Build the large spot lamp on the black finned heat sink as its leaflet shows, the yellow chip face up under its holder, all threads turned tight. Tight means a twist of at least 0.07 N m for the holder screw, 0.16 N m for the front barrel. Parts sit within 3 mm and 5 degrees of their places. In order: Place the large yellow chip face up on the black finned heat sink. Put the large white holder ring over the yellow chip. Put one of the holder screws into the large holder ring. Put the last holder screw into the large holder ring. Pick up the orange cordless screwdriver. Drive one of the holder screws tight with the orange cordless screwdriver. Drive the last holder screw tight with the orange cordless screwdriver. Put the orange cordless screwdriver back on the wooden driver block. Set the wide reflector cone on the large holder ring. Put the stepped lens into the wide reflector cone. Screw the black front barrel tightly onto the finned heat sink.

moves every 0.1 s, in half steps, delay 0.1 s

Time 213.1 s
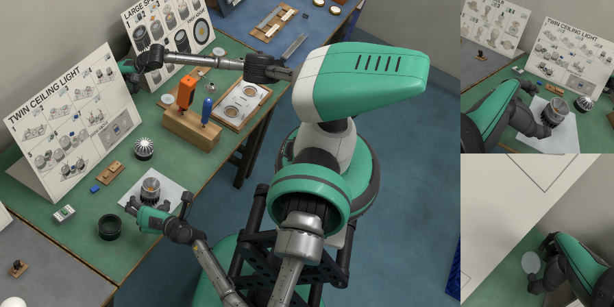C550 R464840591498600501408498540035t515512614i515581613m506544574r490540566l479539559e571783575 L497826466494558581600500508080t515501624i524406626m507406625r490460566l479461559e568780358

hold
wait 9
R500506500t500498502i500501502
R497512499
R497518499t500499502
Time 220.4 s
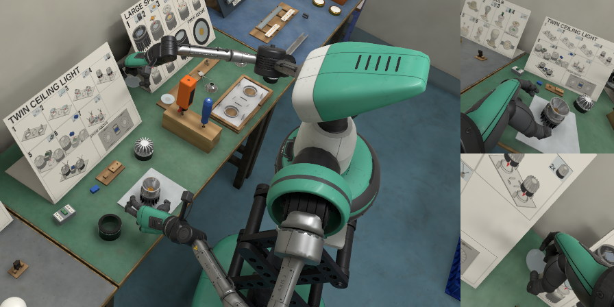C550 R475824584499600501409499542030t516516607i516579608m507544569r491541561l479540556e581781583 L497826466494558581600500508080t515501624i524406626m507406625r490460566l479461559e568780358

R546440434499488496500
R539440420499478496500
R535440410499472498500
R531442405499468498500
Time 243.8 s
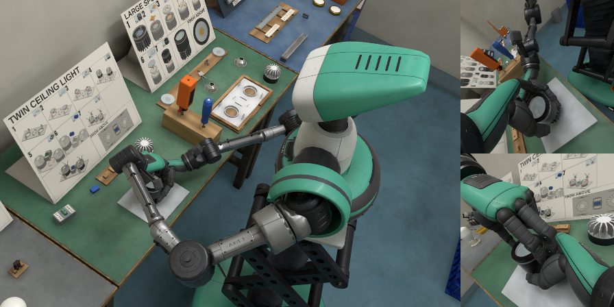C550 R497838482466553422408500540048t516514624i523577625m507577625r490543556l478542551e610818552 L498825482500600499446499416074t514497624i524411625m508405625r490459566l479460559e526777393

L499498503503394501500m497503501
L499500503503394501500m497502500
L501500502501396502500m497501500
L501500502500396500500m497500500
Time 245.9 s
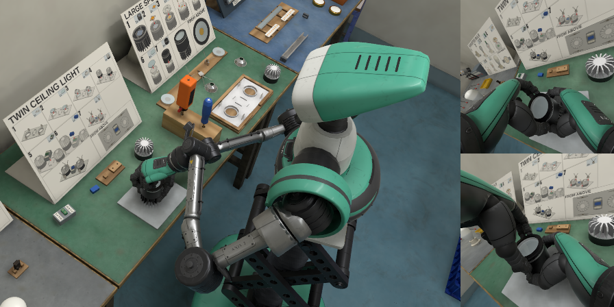C550 R497838482466553422408500540048t515515624i523577625m506578625r490543556l478542551e610818552 L498825482499600500600501503061t515493624i523415626m506418625r490460566l479461560e531789398

Lt500485500i500507500m500506499r500500497l500499498
Lt501478498i499511499m500509498l501500497
L500500500502502499500m500510497r500500497l501499497
L500500500500534500500t501479497i499511499m500511497r500500497l501499497
L500500500500574500500m500511498r500500497
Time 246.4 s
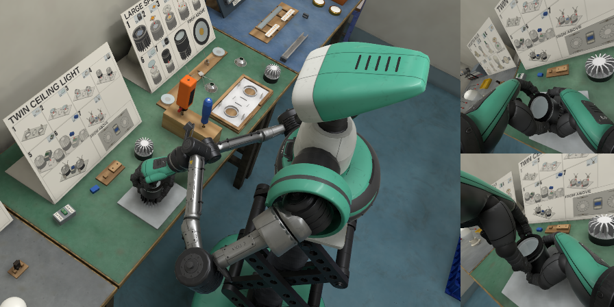C550 R497838482466553422408500540048t515515624i523577625m506578625r490543556l478542551e610818552 L498825482500600500600500501058t515490625i523417625m506419625r490460563l479460556e531789398

L502500499500600500500r500500497l500500498e515450418
L502500499500606500500r500500497l500500498
L503500501500608500500
L503500501501606497500r500499497l500499498
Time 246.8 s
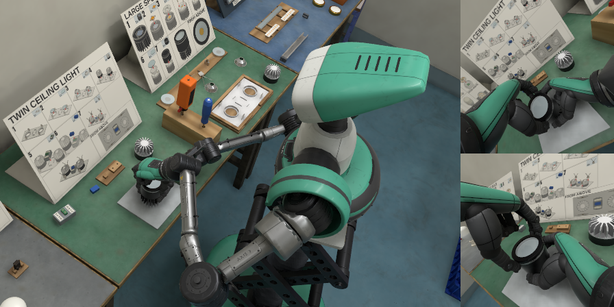C550 R497838482466553422408500540048t515514624i523576625m506578625r490543556l478542551e610818552 L498825482499600499578500438058t516490624i523416625m506418625r490460559l479460554e533781384

L502500499501604497500
L502500499501602497500
L502500499502604499500i500512499r499499499l500499499
L502500499501606497500
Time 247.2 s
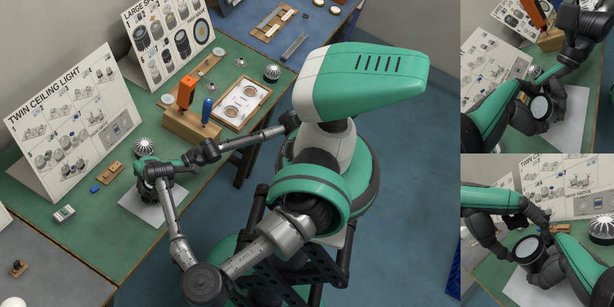C550 R497838482466553422408500540048t514514624i523576625m506577625r490543556l478542551e610818552 L498825482500600499517499402058t515490624i523416625m506418625r490459557l479459552e533775380

L501500497499608498500
L502500499499608498500
Rt504541487m499482496 L504500499499608498500
L502500499498606501500e460492589
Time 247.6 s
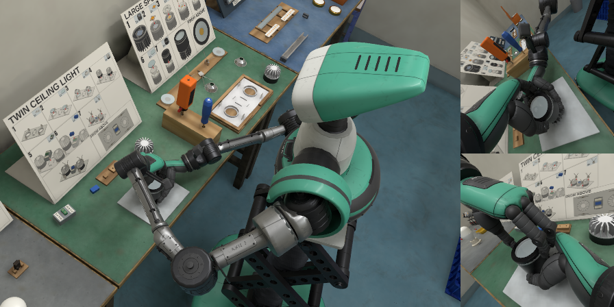C550 R497838482466552422408500540048t515514624i523576625m506577625r490543556l478542551e610818552 L498825482500600501446501416058t515490624i524416625m506418625r490458556l478458551e526776391

L501500497498576501500
L499498498498536501500
hold
hold
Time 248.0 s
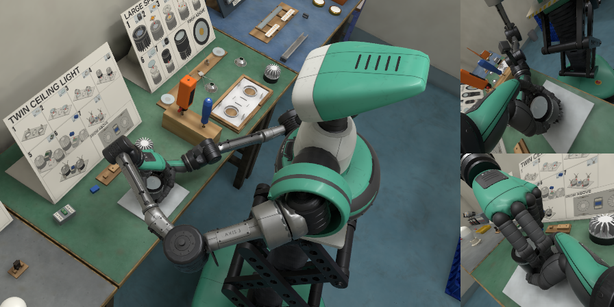C550 R497838482466553422408499540048t516514624i523576625m506577625r490543556l478542551e610818552 L498825483500600501415500447058t515490624i524416625m505418625r490458556l478458551e521775403

hold
Lt501487499i499508500m501507499r500499500
Lt500497500i500502500m500502500r500499500
Lt500501500i500499500m500499500r500501500
Lt500501500i500499500m500499500r500501500
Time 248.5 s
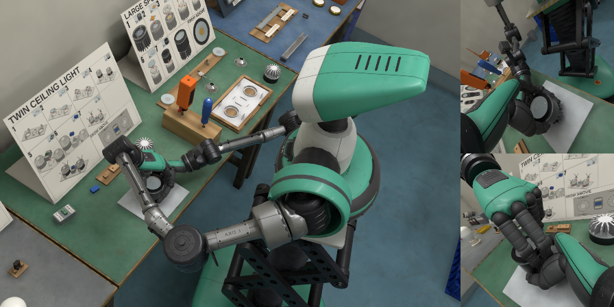C550 R497838481466553422408499540048t516514624i523576625m506577625r490543556l478542551e610818551 L498825483500600501415500447059t514490624i523416625m505418626r490458556l478458551e521775404

Lt500502500i500498500m501498500
Lt500502500i500498500m501497500
Lt501505500i500494500m501493499r500501502l500501501
Rt501541487 Li500496500m502492499l500500503
Li500499500m502492499r500501506l500501504
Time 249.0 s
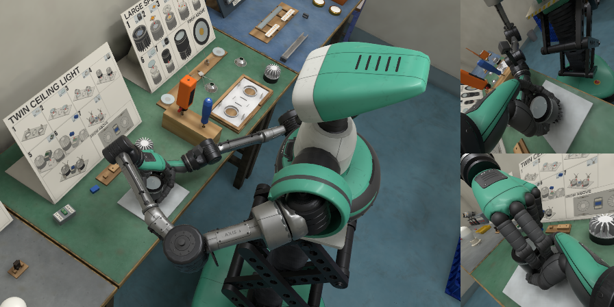C550 R497838481466553422408499540048t516514624i523577625m506577625r490543556l478542551e610818552 L498825482500600500415500447065t514494624i524411625m504415626r490459557l478458551e521775404

Lt500501500m503492500r500500504
Lm503492500r500500503l501503504
Lm503492500r500500502l501502503
L504500501500488500500r500500502l501501503
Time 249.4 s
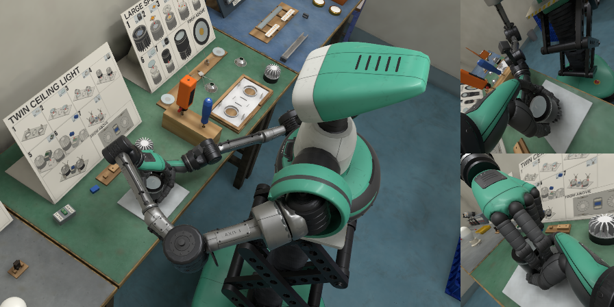C550 R497838482466553422408499540048t515514624i523577625m506577625r490543556l478542551e610818551 L498825482500600500415500447070t515497624i524410625m506412625r490460562l478460556e521775404

L504500501500452500500m503492499r500500502
L503500501500416500500r500500502
L501500502500396500500m500493499r500500502l500500501
L500500500500392500500m499499500e538490418
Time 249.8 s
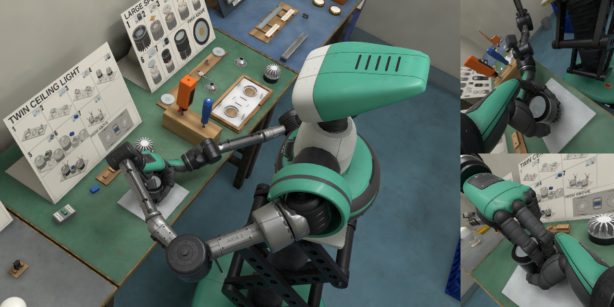C550 R497838482466552422408499540048t515514624i523576625m506577625r490543556l478542551e610818552 L498825482500600499435500424073t515497624i524410625m509407625r490460565l479461559e524776396

L500498500503392501500m498503501
L499498503503392501500m497502501
L499500504503394501500m497501501e531506463
L501500502500398500500m497500500
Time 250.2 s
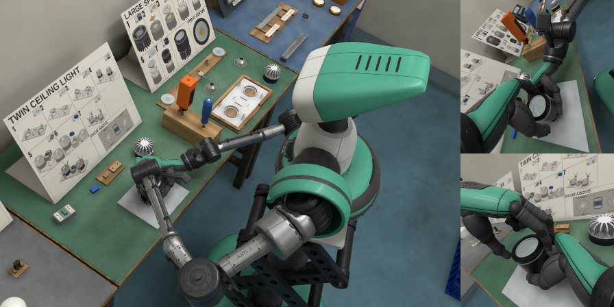C550 R497838482466552422408500539048t515514624i523576625m506577625r490543556l478542551e610818553 L498825482500600499504499400072t515497624i524410625m508409625r490460566l479461560e531774381

L500500500500396500500m497499500e515532501
L498500501501394502500
L499500503501394502500m500501500
L498498501500394500500
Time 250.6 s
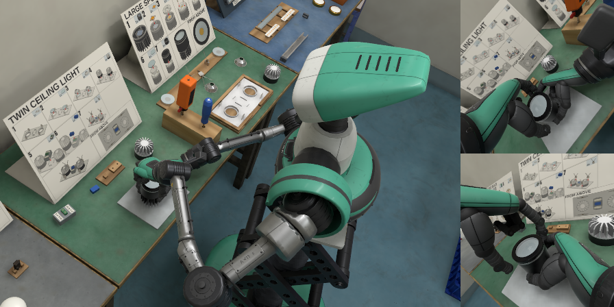C550 R497838482466553422408500540048t515514624i523577625m506577625r490543556l478542551e610818552 L498825482501600500569499428071t515497624i524411625m505409625r490460566l479461560e535779381

L500500500500392500500e478544580
L500500500498402501500
L501500502498438501500e483518557
hold
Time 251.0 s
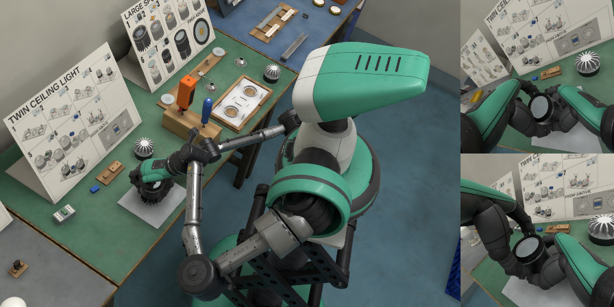C550 R497838482466553422408500540048t515514624i523577625m506577625r490543556l478542551e610818552 L498825482500600501600500493071t515497624i524411625m506410625r490460566l479461560e532788394

hold
L501500497
hold
Lt500499500i500501500
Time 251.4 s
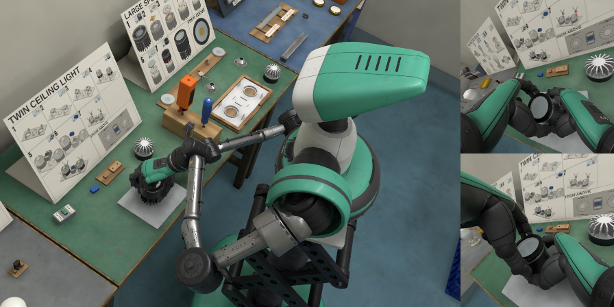C550 R497838482466553422408500540048t514514624i523577625m506577625r490543556l478542551e610818552 L498825482500600501600500503071t515497624i524411625m506410625r490460566l479461560e531789397

Lt500495500i500505500m500505500
L500502500
Lt500495500i500505500m501505500
Lt500495500i500505500m501505500
Li500501500m500505500
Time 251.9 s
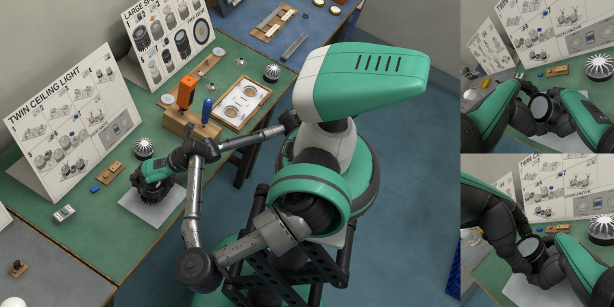C550 R497838482466553422408500540048t514514624i523577625m506577625r490543556l478542551e610818552 L498825482500600500600500503062t515492624i524415625m506415625r490460566l479461560e531789397

Lt500501500m500501500
Lt501492500i500504500m500503499r500500499l500500499
Lt501484499i499508500m500507499r500500497l501500497
Lt501478498i499511499m500510498
Lr500500497l501499497
L500500500500526500500t501479497i499512499m500511498r500500497l501500497
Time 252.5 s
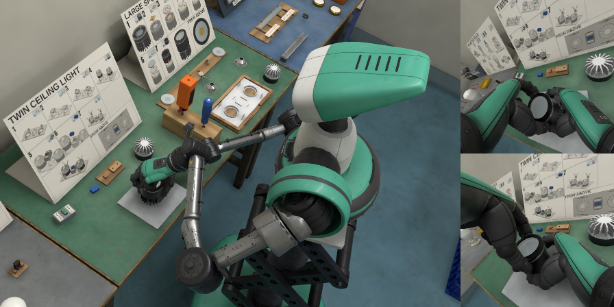C550 R497838482466553422408500540048t514514624i523577625m506577625r490543556l478542551e610818552 L498825482500600500600500503058t515490624i524416625m506418625r490460563l479461557e531789397

L500500500498566501500l500500498
L500500500500596500500r500500497l500500498
L502498499500606500500
L502498499502606499500r500499497l500499498e513448438
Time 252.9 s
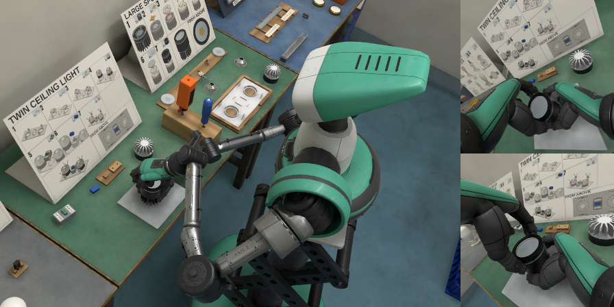C550 R497838482466553422408500540048t514514624i523577625m506577625r490543556l478542551e610818552 L498825482500600499594500466058t515490624i523416625m506418625r490460560l479461554e532784388

L502498499502606499500
L502500499502606499500
L502500499502604499500r500499499l500499499
L502498499501604497500
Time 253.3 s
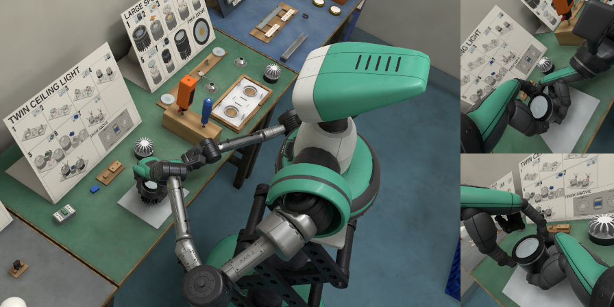C550 R497838482466553422408500540048t514514624i523576625m506577625r490543556l478542551e610818552 L498825482500600499546499411057t515489624i523416625m506417625r490459558l479460552e534775379

L502498499499604498500
L502498499499606498500r499499499l500499499
L502500499499608498500
L502500499499610498500
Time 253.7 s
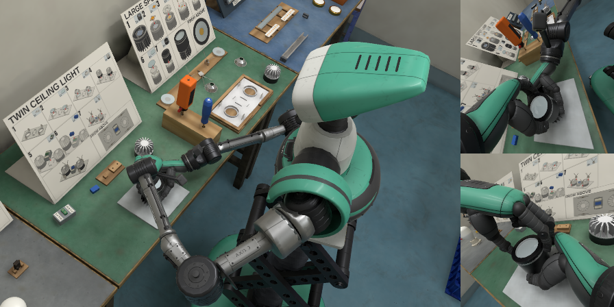C550 R497838482466552422408500540048t515514624i523576625m506577625r490543556l478542551e610818552 L498825482499600500476499403057t515489624i523416625m506418625r490458557l478459551e529775386

L502500499500608500500
Rt504541487m500483496 L502498499500584500500
L502498499497544499500
L501498497497514499500
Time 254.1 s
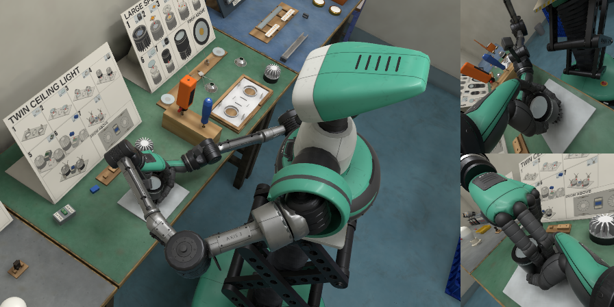C550 R497838482466553422408500540048t515514624i523576625m506577625r490543556l478542551e610818552 L498825482500600501418501442058t514489624i523416625m506417625r490458556l478458551e522776402

hold
hold
Lt500485499i500509500m501508499r500499500
Lt500495500i500503500m500503500
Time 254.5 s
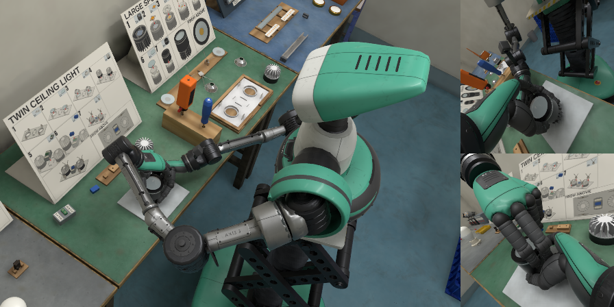C550 R497838481466553422408499540048t516514624i523576625m507577625r490543556l478542551e610818551 L498825482501600501415501447057t515489624i523416625m506418625r490458556l478458551e521776404

Lt500501500i500499500m500499500r500501500
Lt500501500i500499500m500499500r500501500
Lt500501500i500498500m501498500
Lt501502500i500498500m501497500
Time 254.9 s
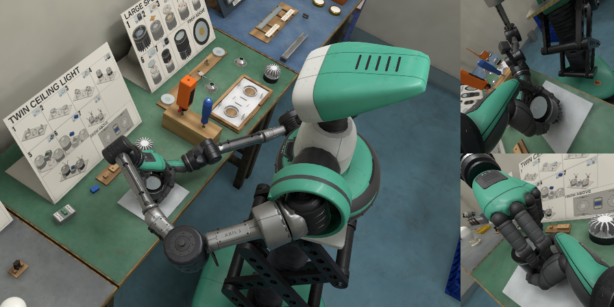C550 R497838482466553422408499540048t516514624i523577625m507577625r490543556l478542551e610818551 L498825482501600500415501447061t514491624i523414625m505417626r490458556l478458551e521776404

Lt501506500i500495500m501493499r500500501l500501501
Lt501505500m502493499r500502503
Li500498500m502492499r500501506l501502505
Li500501500m503493499l501501503
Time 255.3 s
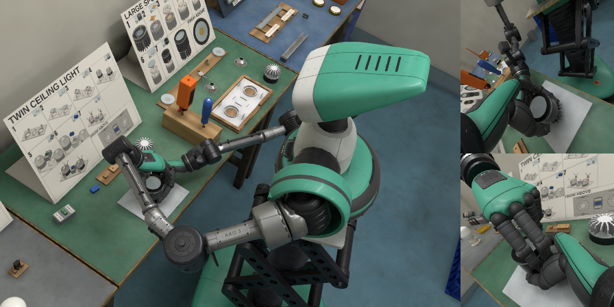C550 R497838482466553422408500540048t516514624i523577625m507577625r490543556l478542551e610818552 L498825482500600500415500447069t515496624i523410625m505414625r490459557l478459552e521776404

Lm503493500r500500503l501501506
Lm503493500r500500502
L503500501500494500500m502492500r500500502l500501504e499494492
L503500501500460500500r500500502e512496462
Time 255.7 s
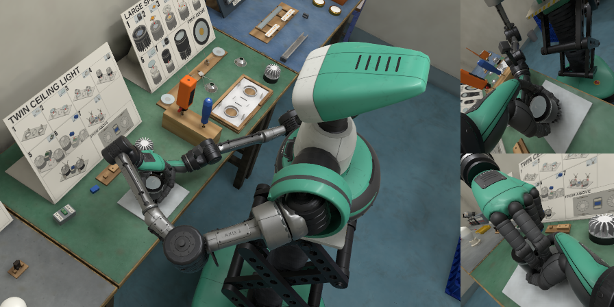C550 R497838482466553422408499540048t516514624i523577625m507577625r490543556l478542551e610818551 L498825482500600500415500447070t515497624i523410625m506412625r490460563l479461558e521776404

L503502501498420501500r500500502
L503500501500398500500r500500502
L503500501501392502500m499499500
L500498500503392501500m498503500
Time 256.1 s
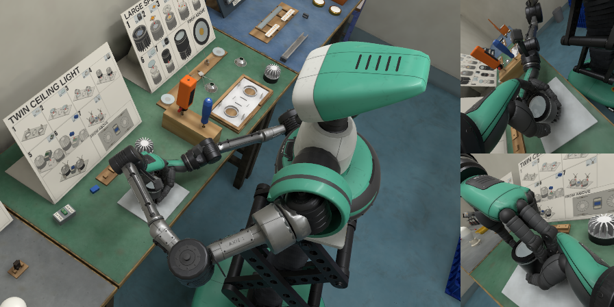C550 R497838482466553422408500540048t516514624i523576625m507577625r490543556l478542551e610818552 L498825482501600499447499415074t515497624i523410625m508405625r490460565l478461560e525775393

L499498503503394501500m497502500
L499500503502396499500t500499500m497501500e530502459
L501500502500396500500m498501500
L500500500500396500500
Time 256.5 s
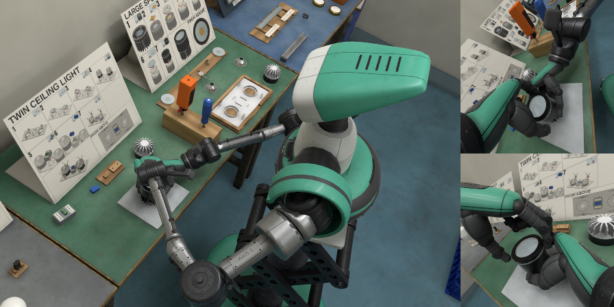C550 R497838482466553422408500540048t516514624i523577625m507577625r490543556l478542551e610817553 L498825482501600499518499402071t515497624i523410625m507410625r490460566l478461560e532775380

L501498502501394502500m499499501
L501500502501394502500i500499500
L498500501500392500500m501500500
L498500501500392500500
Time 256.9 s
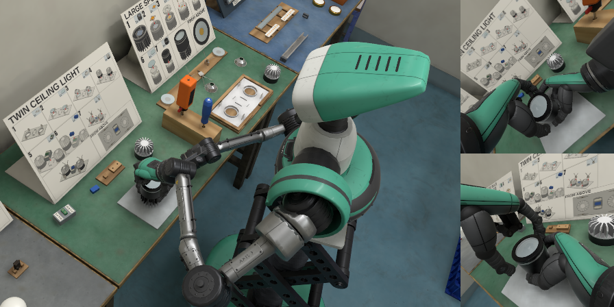C550 R497838482466553422408500540048t515514624i523577625m507577625r490543556l478542551e610818552 L498825482500600500579500439071t515496624i523411626m505409626r490460566l478461560e534780382

L500500500498398501500e477542587
L502500499498432501500
L500500500496470501500
hold
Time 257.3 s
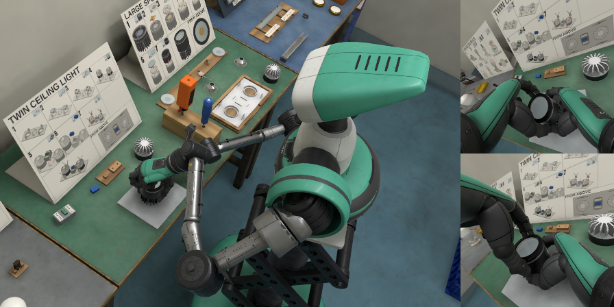C550 R497838482466553422408500540048t515514624i523577625m507577625r490543556l478542551e610818552 L498825482500600502600500500071t515496624i524410625m506410625r490460566l478461560e531789396

L502500499497500499500
hold
hold
Lt500497500i500502500m500502500
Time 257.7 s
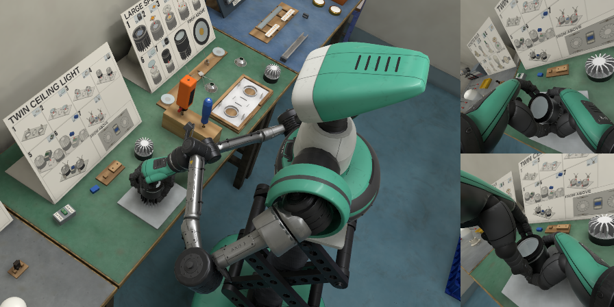C550 R497838482466553422408500540048t515514624i523577625m507577625r490543556l478542551e610818552 L498825482500600500600500503071t515496624i524410625m506410625r490460566l478461560e531789398

L500502500t500495500i500504500m500505500
Lt500495500i500505500m500505500
Lt500495500i500505500m500505500
Lt499500500i500505500m500505500
Li501500500m500505500
Lt500496500i500501500m500501500
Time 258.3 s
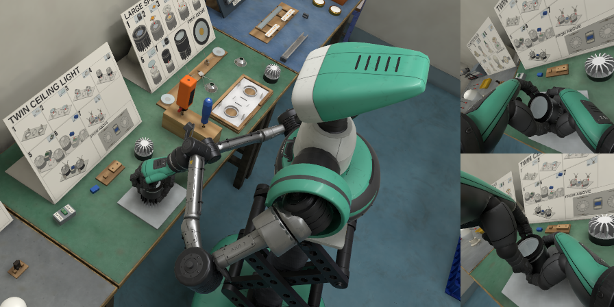C550 R497838482466553422408500540048t515514624i523576625m507577625r490543556l478542551e610818552 L498825482500600500600500503061t515492624i524416625m506417625r490460566l478461560e531789398

Lt501487500i499504500m500503500r500500498l501499498
Lt501479498i499509499m500507498r500500497
Lt501478498i499510499m500509498r500500497l501500497
L500500500500504500500t502479497i499511499m500511498r500500497l501500497
L500500500500536500500t502479497i499511499r500500497
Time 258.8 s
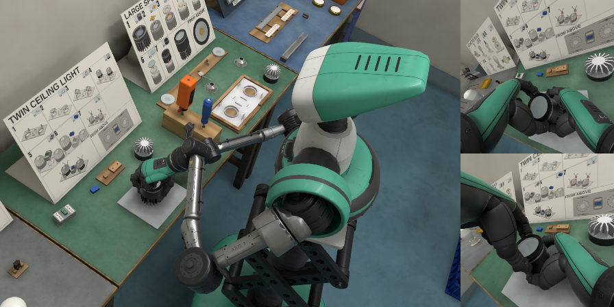C550 R497838482466553422408500540048t515514624i523577625m507577625r490543556l478542551e610818552 L498825482500600500600500503058t515490624i524416625m506417625r490460563l479461557e531789398

L500500500500576500500r500500497l500500498
L500500500500600500500r500500497l500500498e517448417
L502500499500608500500
L502498499502608499500t499479497r500499497l500499498
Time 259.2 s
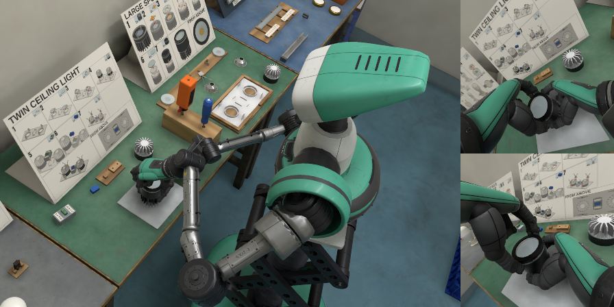C550 R497838482466553422408500540048t515514624i523576625m506577625r490543556l478542551e610818552 L498825482500600499588500452058t516489624i523416625m506417625r490460559l479460554e532783387

L503500501502606499500
L503498501502604499500
L502498499501604497500i500512500r500499499l500499499
L500500500501604497500
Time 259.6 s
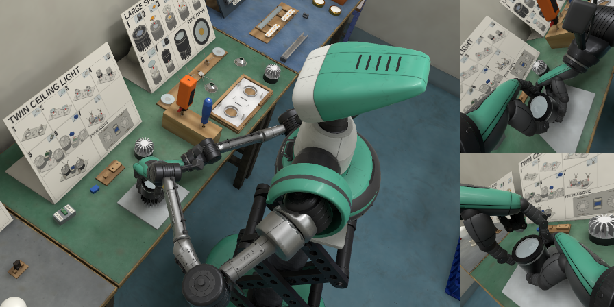C550 R497838482466553422408500540048t515514624i523576625m507577625r490543556l478542551e610818552 L498825482499600499533499406058t515489624i523415625m506417625r490459557l479459552e533775379

L500500500501606497500
L502498499502608499500r499499499l500499499
Rt502541487i499478494 L502498499500608500500
L503500501498608501500
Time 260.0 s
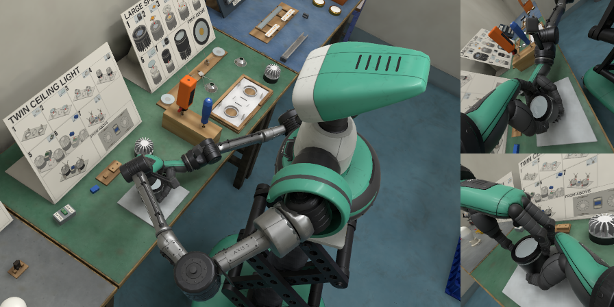C550 R497838482466552422408500540048t516514624i523576625m507577625r490543556l478542551e610818552 L498825482500600501461500408058t515489624i524415626m506416625r490458556l478458551e528775387

L502500499498604501500
L502498499499572498500
L500498500499534498500
R499500503 L501498497
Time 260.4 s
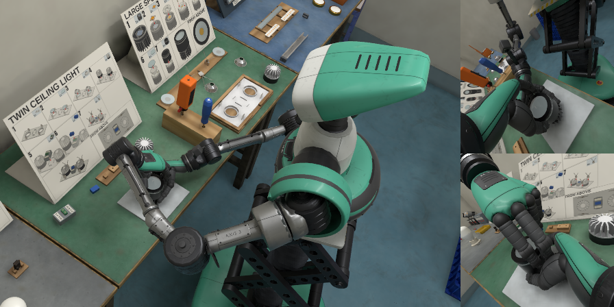C550 R497838482466553422408500540048t516514624i524576625m507577625r490543556l478542551e610818551 L498825482501600501416501446058t515489624i524416626m506417625r490458556l478458551e522776403

hold
hold
Lt500488499i500507500m500507499
Lt500498500i500501500m500501500
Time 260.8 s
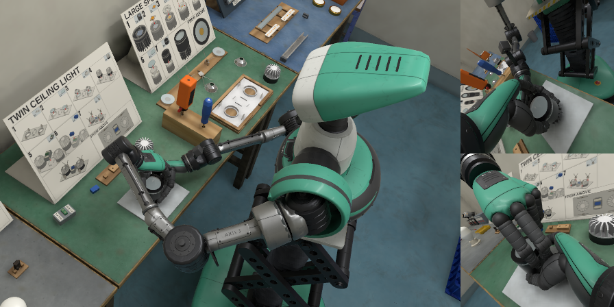C550 R497838482465553422408499540048t515514624i525576625m507577625r490543556l478542551e611818551 L498825482501600501415501447058t515489624i524416626m506417626r490458556l478458551e521776404

L502500499499500503500t500501500i500499500m500499500
Lt500501500i500498500m500498500
Lt500501500i500498500m501497500
Lt500502500i500498500m501497500
Lt500506500i500495500m501493500r500501502l500501502
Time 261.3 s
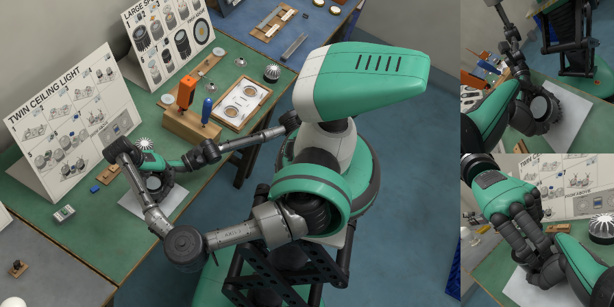C550 R497838482466552422408500540048t516514624i525576625m507577625r490543556l478542551e610818551 L498825482500600500415500447062t515492624i524413626m505416626r490458556l478458551e521775404

Lt500505500i500497500m502492499r500501504l500501503
Li500499500m502492499r501503505l501502505
L502500499m503492499r500501506l501501503
Lm503492499l501502504
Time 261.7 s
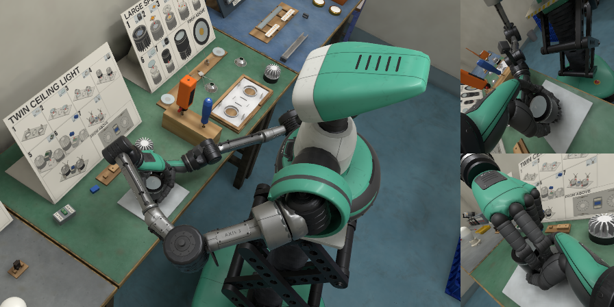C550 R497838482466552422408500540048t516514624i525576625m507577625r490543556l478542551e611818551 L498825482500600500415500447070t515496624i524410626m505414625r490460561l478460555e521775404

Lm503491499r500499503
L504500501500484500500r500500502l501501503e503496484
L504500501500446500500r500500502l500500502
L504500501500412500500m502492500
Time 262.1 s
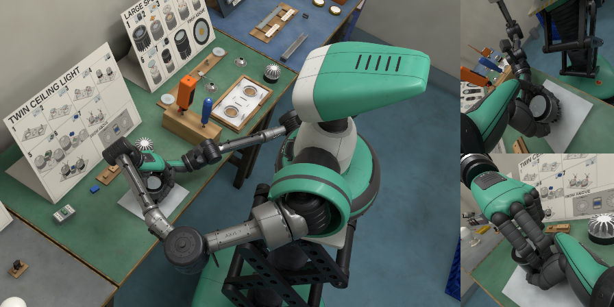C550 R497838482465552422409499540048t516514624i525576625m507577625r490543556l478542551e611818551 L498825482500600500420500441071t515497624i524410626m507411625r490460565l479461559e521775403

L503500501500396500500m500493500
Rt503541487m498483496 L500498500500394500500m499500500e538490418
L498498501501392502500m498503500
L499498503503392501500m496502501
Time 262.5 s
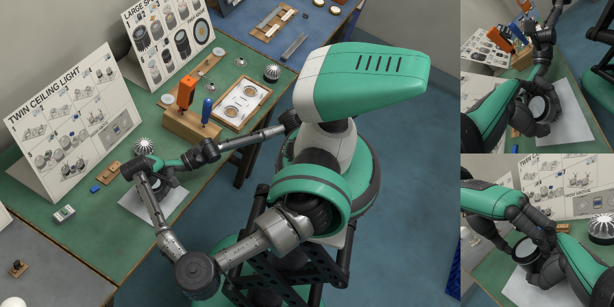C550 R497838482467552422408501540048t516514624i524576625m507577625r490543556l478542551e610817552 L498825482501600499477499403072t515497624i524410626m510408625r490460566l478461560e528775387

L501500504503394501500e531510463
L501500502503398501500m497500501
L498500501501396502500m497498500
L498498501501394502500
